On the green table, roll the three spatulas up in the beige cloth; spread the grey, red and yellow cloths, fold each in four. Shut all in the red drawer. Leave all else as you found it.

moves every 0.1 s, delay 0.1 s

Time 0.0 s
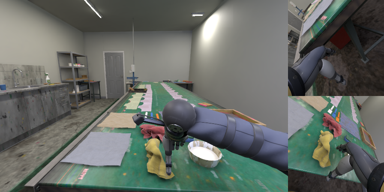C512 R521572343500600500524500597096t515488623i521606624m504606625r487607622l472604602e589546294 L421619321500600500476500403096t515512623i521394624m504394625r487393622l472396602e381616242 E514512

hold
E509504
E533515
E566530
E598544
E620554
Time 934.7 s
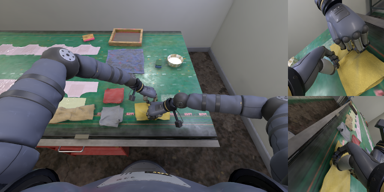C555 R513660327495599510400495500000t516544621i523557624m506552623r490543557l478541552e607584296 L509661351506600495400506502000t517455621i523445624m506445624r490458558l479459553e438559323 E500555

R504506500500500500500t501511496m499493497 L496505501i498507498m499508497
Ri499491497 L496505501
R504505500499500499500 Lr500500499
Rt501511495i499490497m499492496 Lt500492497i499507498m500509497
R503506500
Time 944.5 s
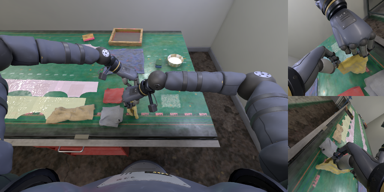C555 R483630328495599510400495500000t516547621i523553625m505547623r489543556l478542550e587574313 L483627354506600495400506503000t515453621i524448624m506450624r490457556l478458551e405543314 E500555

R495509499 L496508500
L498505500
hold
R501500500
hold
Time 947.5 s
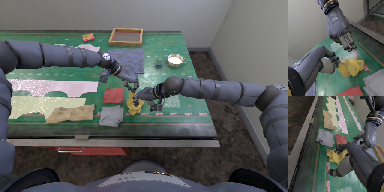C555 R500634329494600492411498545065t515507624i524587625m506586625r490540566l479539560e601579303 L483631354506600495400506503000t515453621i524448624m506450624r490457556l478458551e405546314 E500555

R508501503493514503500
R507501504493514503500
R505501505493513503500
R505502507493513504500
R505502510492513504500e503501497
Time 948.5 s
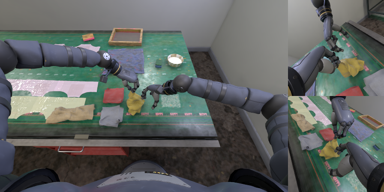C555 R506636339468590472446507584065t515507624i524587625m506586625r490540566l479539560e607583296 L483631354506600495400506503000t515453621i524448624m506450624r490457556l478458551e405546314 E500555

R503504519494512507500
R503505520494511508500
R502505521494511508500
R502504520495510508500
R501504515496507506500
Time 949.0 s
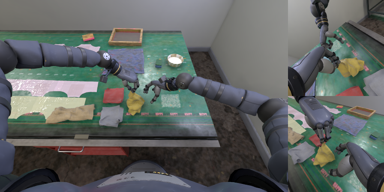C555 R506638349450582471462510592065t515507624i524587625m506586625r490540566l479539560e606586295 L483631354506600495400506503000t515453621i524448624m506450624r490457556l478458551e405546314 E500555

R501502510498504504500
hold
hold
hold
hold
R499501501501497500500t500506500i500495500m500495500
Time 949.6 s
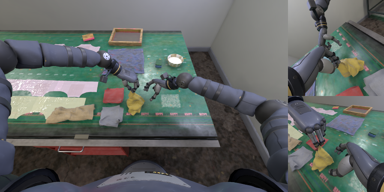C555 R506638353445578471466511594065t515507624i524587625m506586625r490540566l479539560e605588295 L483631354506600495400506503000t515453621i524448624m506450624r490457556l478458551e405546314 E500555

R498503504503492500500
R495505505504489500500i500495500m500495500
R494507505505487500500t500503500i500498500m500499500
R494509504505487500500t501509500i500496500m500496500r500500498l500500498
R493510502504489500500t500502500i500499500m500499500r500501500l500500499
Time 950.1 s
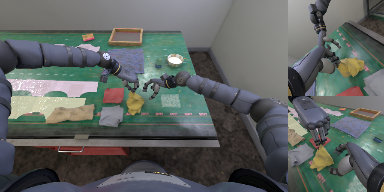C555 R505641355449580467452506588054t515513624i524582625m506581625r490540566l479539560e601589297 L483631354506600495400506503000t515453621i524448624m506450624r490457556l478458551e405546314 E500555

R493511502504492500500t500498500r500500501
R493512501503494500500r500500501l500500501
R493513500502496500500
R493514499501498500500t500499500e491504502
R491515495
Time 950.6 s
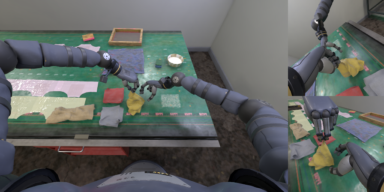C555 R501647355454582465440500580052t515513624i524580625m506580625r490540566l479539559e595593299 L483631354506600495400506503000t515453621i524448624m506450624r490457556l478458551e405546314 E500555

R491516493
R491515492
R494511494
R497506497
R499502499
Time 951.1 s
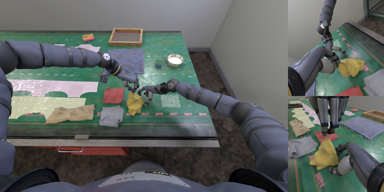C555 R497656352455582465439500579052t515513624i524580625m506580625r490540566l479539560e591597299 L483631354506600495400506503000t515453621i524448624m506450624r490457556l478458551e405546314 E500555

hold
hold
Rt500504500i500496500m500496500
Rt500505500i500495500m500495500
Rt500505500i500495500
Rt500504500i500495500m500495500
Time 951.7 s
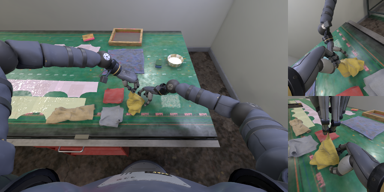C555 R496656352455582465439500579046t515516624i524577625m506577625r490540566l479539560e591597299 L483631354506600495400506503000t515453621i524448624m506450624r490457556l478458551e405546314 E500555

Rt500504500i500495500m500496500
Rt500504500i500495500m500496500
Rt500504500i500495500m500496500
Rt500504500i500495500m500496500
Rt500504500i500495500m500496500
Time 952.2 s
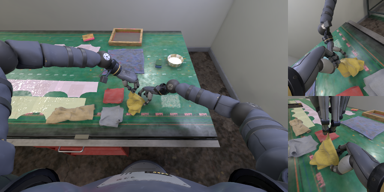C555 R496656352455582465439500579033t515522624i524570625m506570625r490540566l479539560e591597299 L483631354506600495400506503000t515453621i524448624m506450624r490457556l478458551e405546314 E500555

Rt500504500i500495500m500496500
Rt500505500i500495500m500496500
Rt500505500i500495500m500496500
Rt500505500i500495500m500496500
Rt500505500i500495500m500496500
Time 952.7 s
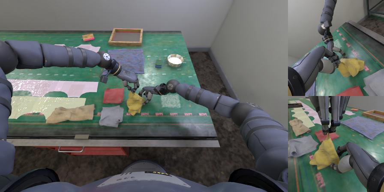C555 R496656352455582465439500579020t515528624i524562625m506564625r490540566l479539560e591597299 L483631354506600495400506503000t515453621i524448624m506450624r490457556l478458551e405546314 E500555

Rt500505500i500495500m500496500
Rt500505500i500494500m500495500
Rt500505500i500494500m500495500
Rt500505500i500494500m500495500
Rt499505500i500494499m500495500
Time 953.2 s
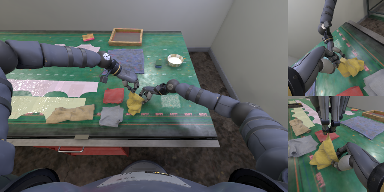C555 R496656352455582465439500579005t516536625i524554626m506557625r490540566l479539560e591597299 L483631354506600495400506503000t515453621i524448624m506450624r490457556l478458551e405546314 E500555

Rt499506499i499494498m500495500
Rt500507499m500495500
Rt500504499i499498499m500494499
Rt500505499m500497499
Rt501513496i498493498m499494497r500500499l500500499
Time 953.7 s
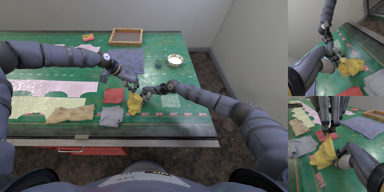C555 R496656352455582465439500579000t515537626i525552626m507552627r490540566l479539560e591597299 L483631354506600495400506503000t515453621i524448624m506450624r490457556l478458551e405546314 E500555

Rt502521492i497489496m499491494r500500497l501500497
Rt502526489i496487495m499488493
Rr500500497l501501497
Rt502526490i495488495r500500497l501501497
Rr500500497
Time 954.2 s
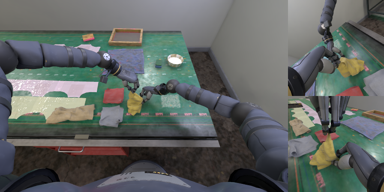C555 R496656352455582465439500579000t516538625i526550626m509552626r490540563l479540556e591597299 L483631354506600495400506503000t515453621i524448624m506450624r490457556l478458551e405546314 E500555

Rr500500497l500500498
Ri495487495r500500497l500500498
Rl500500498
Rt502527489r500501498l500501498
hold
Rr500501498
Rm496487493r499501499l500501499
hold
Rr500501499
Rr500502499
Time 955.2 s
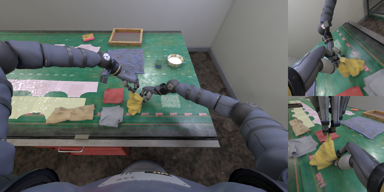C555 R496656352455582465439500579000t516538625i526550626m508552626r490542556l478542551e591597299 L483631354506600495400506503000t515453621i524448624m506450624r490457556l478458551e405546314 E500555

Rt502527489
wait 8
R502498500500501500500 L500499500499497500500
R503497501501502500500 L500499501498494500500
R505495501501504499500 L500498501497491500500
R506493501501505499500 L500498501496488500500
R507493502502506499500 L499498502496487499500
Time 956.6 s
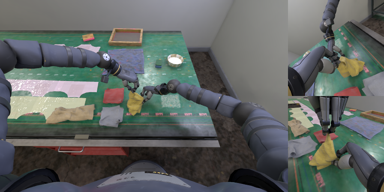C555 R498655352454582467442500582000t516538625i526550626m508552626r490543556l478542551e593596298 L483631354506600493400506494000t515453621i524448624m506450624r490457556l478458551e405545314 E500555

R506493501502506499500 L499498502497487499500
R505493501501505499500 L499498502497488499500
R505493501501505499500 L500499502496488499500
R506492502501506499500 L500499502496487499500
R506492502501506499500e508494499 L500498502497487499500
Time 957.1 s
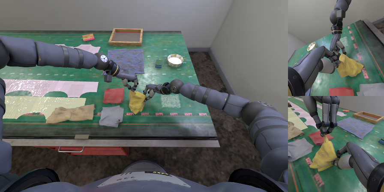C555 R501651354452584474451499587000t516538625i526550626m508552626r490543556l478542551e598593297 L483630355511599487405506470000t515453621i524448624m506450624r490457556l478458551e404542313 E500555

R505492501502505499500 L499498501497488498500
R505492501502505499500 L499498501497488498500
R504492501501505499500 L499499502497487498500
R505492502501506499500 L500499502496487498500
R505493501501506499500 L499499502496488498500
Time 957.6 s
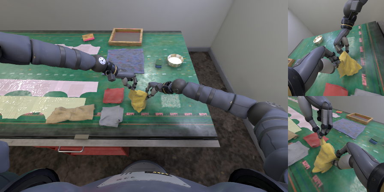C555 R504646355452586482461497592000t516538625i526550626m508552626r490543556l478542551e602592295 L483629356517597485415507447000t515453621i524448624m506450624r490457556l478458551e404537312 E500555

R505492501501505499500 L499498501497488497500
R504492501501505499500 L499499501497487497500
R504491502501506499500 L499499501497487497500
R504491502501506499500 L500499501498488497500
R504491501501505498500 L499499501498487497500
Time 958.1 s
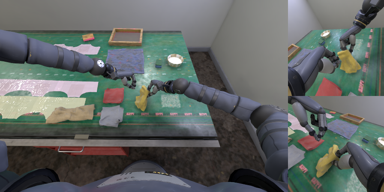C555 R506642356452587489471496596000t515538625i525550626m508552626r490543556l478542551e604593293 L483628357527595483431507428000t516452621i524448624m506450624r490457556l478458551e404534312 E500555

R504492501501505498500 L499498501498487497500
R503491501501505499500 L499498501499487498500t501492497i498506498m500505498r500499499l500500499
R502491502501506499500 L500499501499487498500t500501500i499502500m499500500r500499498l500499498
R502491502501506499500 L500499501499488498500t499506502i500499501m499498501r500499499l500500499
R501491501501505499500 L500499501499488499500r500501502l501501502e502496500
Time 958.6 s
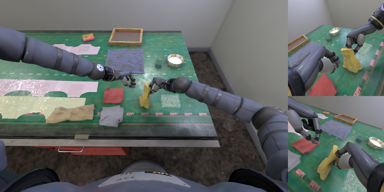C555 R508637357453588496481495598000t515538625i525550626m508552626r490543556l478542551e604593292 L483628358535593488452507413000t516452621i524447625m506450624r490456555l478458550e406530311 E500555

R501490501501505498500 L500499500500487499500t500505501r500502504l501502503
R501490502501506498500 L499498501500486498500l501501503
R501490502501506498500e499498503 L499498501500487498500i499501499r500501503l500501502e499501500
R502491502501506498500e499497504 L500498500500487499500t500498500i499503499m500501500l500500502e497504500
R501490502501506499500 L500499501500487499500t501489496i498506497m500505497
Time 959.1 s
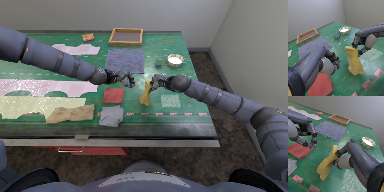C555 R509632358456590502492493599000t515538625i525550626m508552626r490543556l478542551e603594292 L483627359540592497475508403000t516458622i524447625m505448625r490458559l479460553e406529311 E500555

R501490501500506499500 L500499501500487499500t499504502i500502501m501500501r500501506l501501506e497508501
R501490501500505499500 L501499500500487499500t499502502m501500501r500501506e496511501
R500492501501504499500 L500499500500489500500e497510501
R499494501501503499500 L500499500500492500500t500498501i500502499l500500501
R500496501500502499500 L500499500t501494498i499505498m500504498
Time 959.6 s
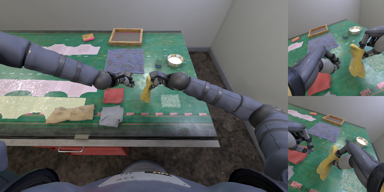C555 R510627360459591508503492600000t515538625i525550626m508552626r490543556l478542551e602593294 L483626360541591507501508400000t515459624i524449626m506449626r490460566l479461560e405534312 E500555

L500500500500499500500t501487495i498507497m499507496r500500497l500500497
R500500500 Lt500494497i499504498m500504498l501500497
Lt500498499i499502499m500502499r500500497
Lr500500497l500500498
hold
